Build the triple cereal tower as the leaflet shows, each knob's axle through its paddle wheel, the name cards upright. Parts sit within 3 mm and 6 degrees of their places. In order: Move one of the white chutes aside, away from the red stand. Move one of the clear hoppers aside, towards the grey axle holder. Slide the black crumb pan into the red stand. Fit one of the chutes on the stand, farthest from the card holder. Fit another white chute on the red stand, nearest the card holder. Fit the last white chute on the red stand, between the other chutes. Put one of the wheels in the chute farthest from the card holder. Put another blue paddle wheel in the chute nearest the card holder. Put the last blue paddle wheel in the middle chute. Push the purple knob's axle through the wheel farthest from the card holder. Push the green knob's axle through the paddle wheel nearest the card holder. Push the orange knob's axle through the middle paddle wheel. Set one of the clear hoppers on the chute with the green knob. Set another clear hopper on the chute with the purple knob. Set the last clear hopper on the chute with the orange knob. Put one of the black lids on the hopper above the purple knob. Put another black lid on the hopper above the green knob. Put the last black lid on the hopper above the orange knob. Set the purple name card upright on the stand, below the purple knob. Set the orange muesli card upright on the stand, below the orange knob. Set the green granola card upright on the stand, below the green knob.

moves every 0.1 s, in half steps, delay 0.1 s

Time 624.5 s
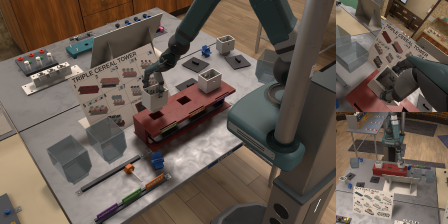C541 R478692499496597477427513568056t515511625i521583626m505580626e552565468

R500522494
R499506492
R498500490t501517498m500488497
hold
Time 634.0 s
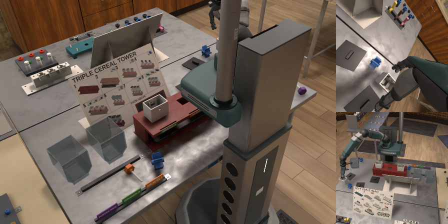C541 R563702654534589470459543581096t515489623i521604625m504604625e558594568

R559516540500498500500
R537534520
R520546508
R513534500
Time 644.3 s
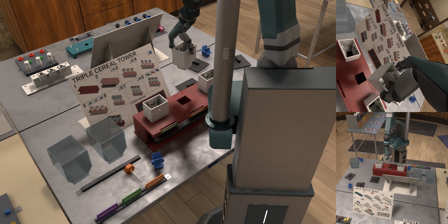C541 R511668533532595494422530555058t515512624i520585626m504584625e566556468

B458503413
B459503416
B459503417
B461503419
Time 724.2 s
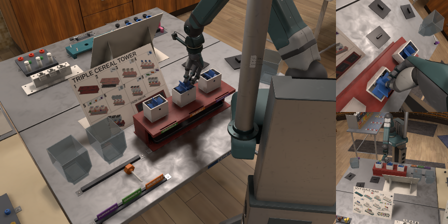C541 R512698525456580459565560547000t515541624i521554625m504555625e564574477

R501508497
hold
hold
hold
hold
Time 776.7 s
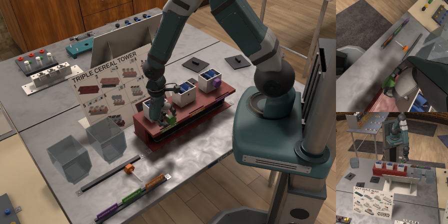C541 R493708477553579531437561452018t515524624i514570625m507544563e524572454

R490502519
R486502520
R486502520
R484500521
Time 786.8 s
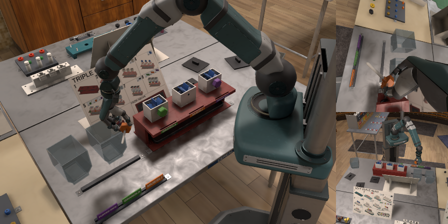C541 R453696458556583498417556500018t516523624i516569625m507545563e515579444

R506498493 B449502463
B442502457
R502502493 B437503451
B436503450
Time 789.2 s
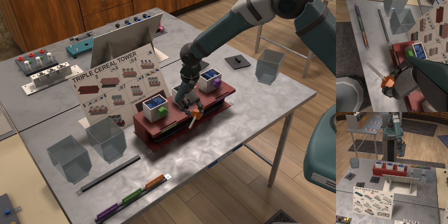C541 R517696472552583479424556532018t516523624i516569625m507545563e572581444

R515506522497550499500
R515504522498554501500
R516506522497554499500
R518506521497554499500
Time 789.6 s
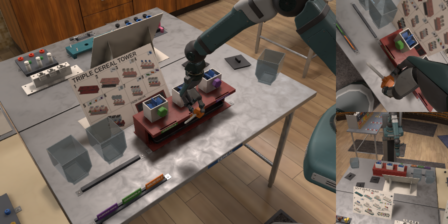C541 R519697476542582460440558556018t516523624i516569625m507545563e574581447

R518506521497554499500
R518504521500554500500
R518506521499554498500
R518506519499554498500
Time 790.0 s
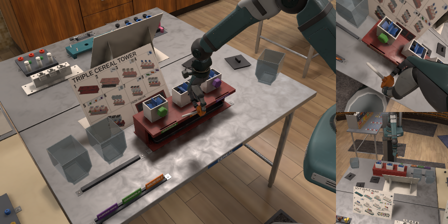C541 R523697480524581446466559573018t516523624i516569625m507545563e577580450

R518506519499554498500
R520506518499554498500
R520506518499554498500
R518506519499554498500
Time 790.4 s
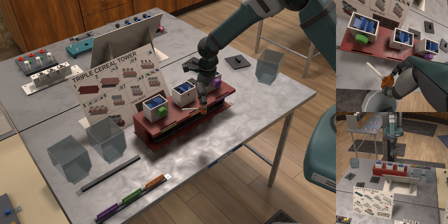C541 R526698483502580440497560580018t516523624i516569625m507545563e579579452

R518506519499554498500
R518506519499554498500
R518508519499554498500
R516510520499554498500
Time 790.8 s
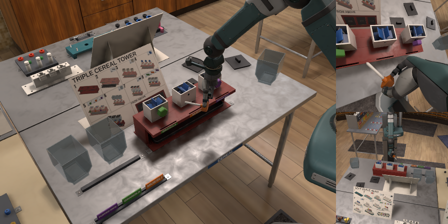C541 R528699488480580443528560575018t516523624i516569625m507545563e581579453

R516510520499554496500
R517508517499554496500
R511514519499548498500
R503522525501540497500
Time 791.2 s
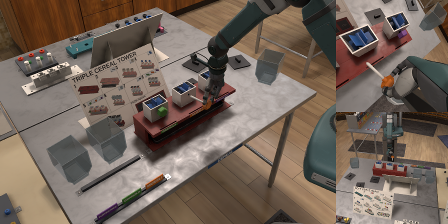C541 R531701492461580454555560558018t516523624i516569625m507545563e583579455

R490532529499526498500
R482538532500514500500
R483532523
R492516512
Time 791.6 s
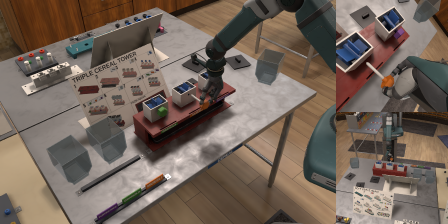C541 R528707498455580461564560548018t516523624i516569625m507545563e580584459

hold
hold
hold
R498502501500498500500
R497500503500494500500
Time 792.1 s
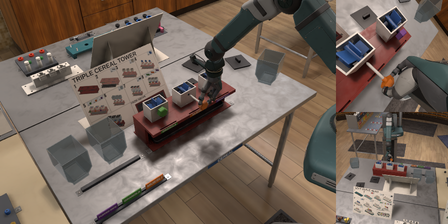C541 R528708499455580461564560548018t516523624i516569625m507545563e579585460

R496500506
R493500511
R493502511
R493502509
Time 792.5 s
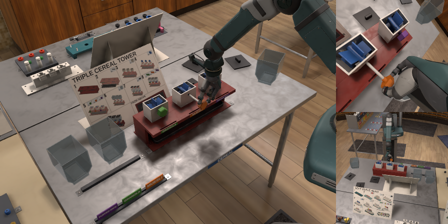C541 R527707500456580459563560550018t516523624i516569625m507545563e579586461

hold
hold
R500502500t500518495
hold
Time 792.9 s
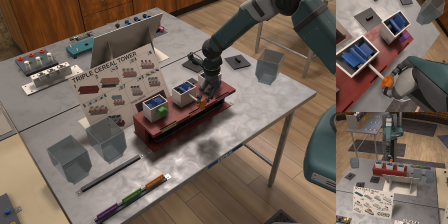C541 R526707501456580460563560550018t516523624i516569625m507545563e579587461

R499502503
R494502507
R490502512
R487502517
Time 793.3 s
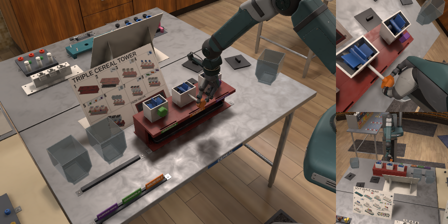C541 R526707502456580460563560550018t515524624i516569625m507545563e578587461

R486502520
R484502521
R482502521
R483502523
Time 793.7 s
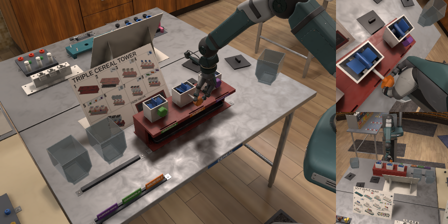C541 R523708505456580459563560550018t515524624i516569625m507545563e577590463

R483502523
R484502521
R485502518
R487502517
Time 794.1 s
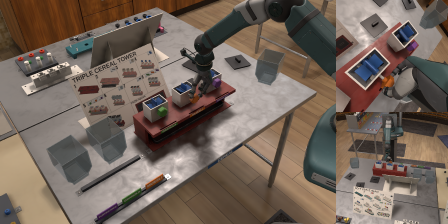C541 R519708510456580459563560550018t515524624i516569625m507545563e576594465

R489502517
R493502509
Rt502518496i502481494
hold
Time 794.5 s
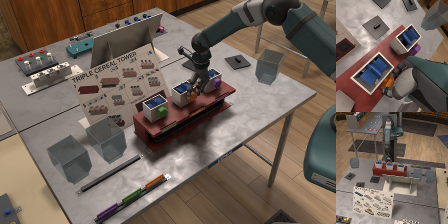C541 R517708513456580459563560550018t515524624i516569625m507545563e575597467

hold
R499502503
R498502505
hold
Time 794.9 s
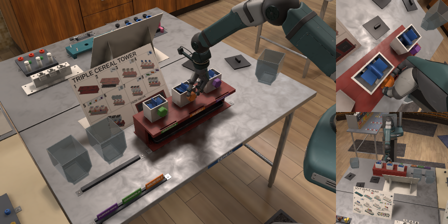C541 R517708513456580459563560550019t515523624i516569625m507545563e575597467

hold
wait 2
Rt501509498i501491498
Rt501500500i500499500
Rt500498500i500502500
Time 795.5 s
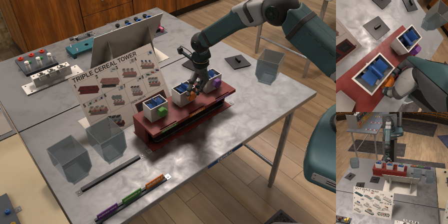C541 R517708513456580460563560550019t515523624i516569625m507545563e575597467

Rt500496500i500504500
Rt500496500i500504500
hold
Ri500502500m500499504
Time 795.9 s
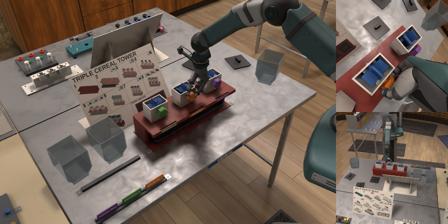C541 R517707514456580460563560550025t515519624i515573625m507545563e575597467

Ri500502500m500499507
R506500493m500499507
R515496484m500500506
R520482478i500501500m500500504
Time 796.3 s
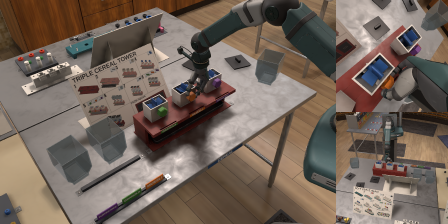C541 R517707513456580459563560550027t515517624i515575625m507543569e575597467

R520462478m500500503
R513444483500498500500
R509432484
R507442489
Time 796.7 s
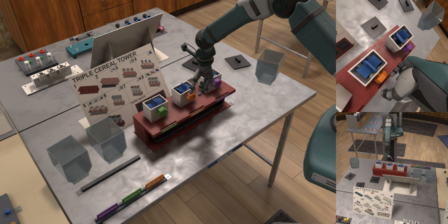C541 R520700509456580460562560550027t515517624i515576625m507543574e578589463

R502470495
hold
hold
hold
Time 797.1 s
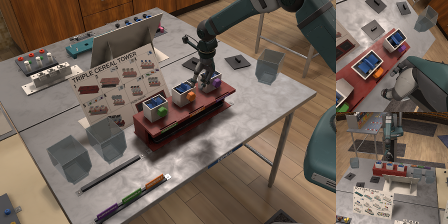C541 R521692507456580459562560550027t515517624i515576625m507543574e581584460

Rt500499500i500502500m500500501
Rt500493501i501509502m499501512
Rt500483501i503519501m498515535
Rt500475499i505524499m498537546
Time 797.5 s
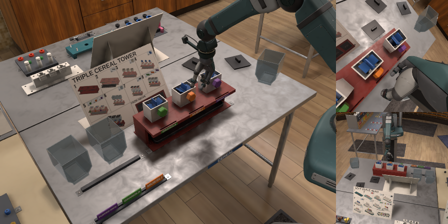C541 R521692507456580459562560550031t515516625i515580626m506543577e581584460

Rt500478498i505518498m499557536
Ri503511498m500543516
Rm500528503
Rm500512499
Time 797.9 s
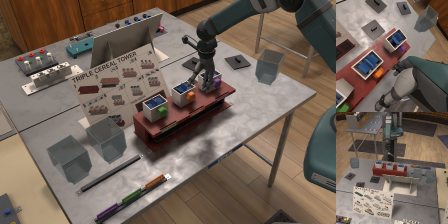C541 R521693507456580459562560550095t515489624i521604625m504594626e581584460

Rt500499500
hold
hold
R536504506500506500500t500512501i500484501m500488500
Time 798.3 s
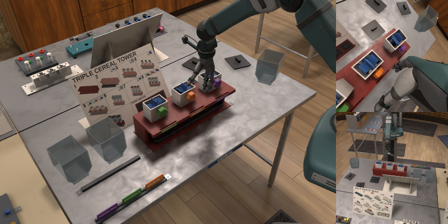C541 R521693507456580459562560550096t515488623i521606624m504606625e581584460

R577508512501512502500t500514501
R613508518503518503500t500512501i500487500m500488500
R628510519503522503500t500508501i500488500m500488500
R635510519503524501500i500487500m500488500
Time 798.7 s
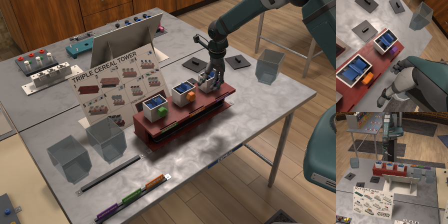C541 R534693510452580464565560546077t515500626i521590625m504594625e587579460

R637510518503526501500t500503498i500488500m500488500
R637510518503528501500t500507499i500488500m500488500
R637510518503528501500t500510499i500490500m500488500
R633512519503530501500t500511500i500495500m500489500
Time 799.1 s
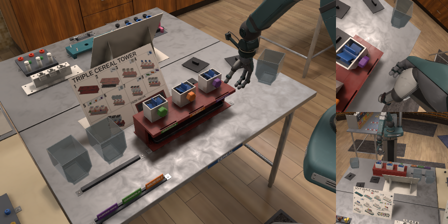C541 R562695514445580475572560535055t515507625i521575625m504579625e601573461

R633510519503532501500t500512500i500497500m500495500
R635510519503532501500t500511500m500497500
R637510520503532501500t500501500i500497500
R637510520503534501500t500506499i500494499m500496499
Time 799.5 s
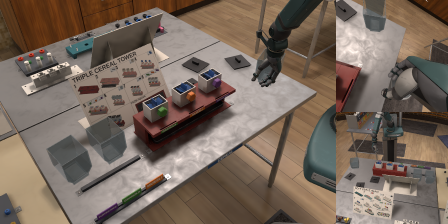C541 R589697518441580489577560520034t515520624i521569625m504569625e614569462

R635510520503534501500t500502500i500499500m500499500
R635510519504534500500t501510499i500496499m500498500
R637510518504534500500t500502500i500504500m500501500
R637510518504534499500
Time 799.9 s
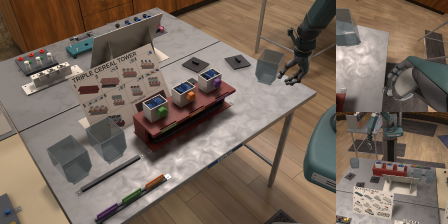C541 R616698523440580505580560502026t516525624i521565625m505567625e626569463

R635510520502532499500i500504501
R635510520504530499500
R633508519504528499500
R612508516504524499500
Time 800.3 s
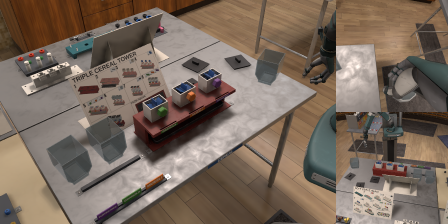C541 R644700527443580520579560485028t515526624i521569625m504568625e639571465

R586508513502518499500
R548506508502510499500
hold
hold
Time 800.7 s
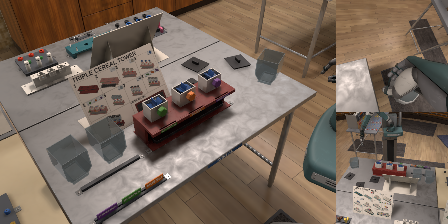C541 R662701530446579529576560476028t515526624i521569626m504568625e647574466

hold
R502502499 B504500503
B517500512
R498502501 B533501525
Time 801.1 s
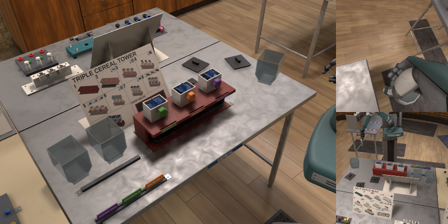C541 R662701530447579529576560476028t515526624i521569626m504568625e647574466

B546502536
R491504505 B550502539
R498502501 B545501533
B532501524
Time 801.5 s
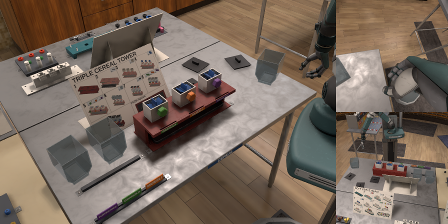C541 R637701541444580524578560483028t515526624i521569626m504568625e628574476

B516500512
R506500498 B510500502
B516500496
R500502500 B530500495
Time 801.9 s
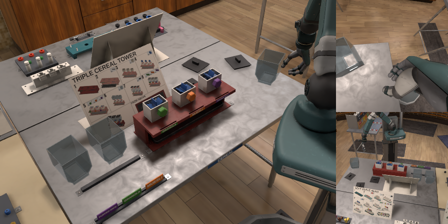C541 R623701545443579522579560487028t515526624i521569626m504568625e617574480

B542500494
B553500493
B560500492
B565500491
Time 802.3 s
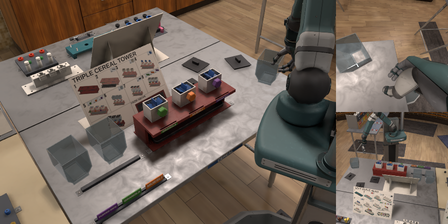C541 R611701553444579523579560485028t515526624i521569626m504568625e604574487

B568500491
B568499490
B567499491
B560500492
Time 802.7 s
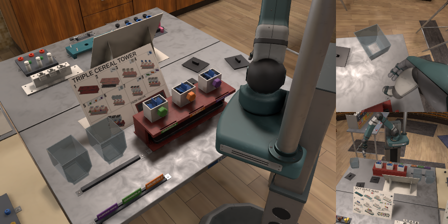C541 R587701566446581524579558483028t515526624i521569626m504568625e582574500

B550500494
B541500494
B531500495
B518500498
